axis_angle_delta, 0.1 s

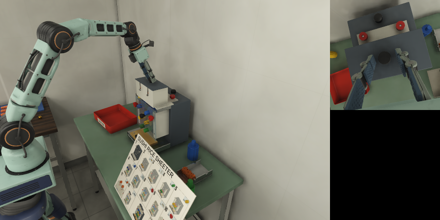R 673 162 437, 41 0 -91, 0 -100 0, 50. Base. Camera 133 -830 841, 48 74 -48, 84 -54 0

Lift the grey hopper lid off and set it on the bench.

position: 0.1 0.0 -0.4
base: 0.0 0.0 0.0
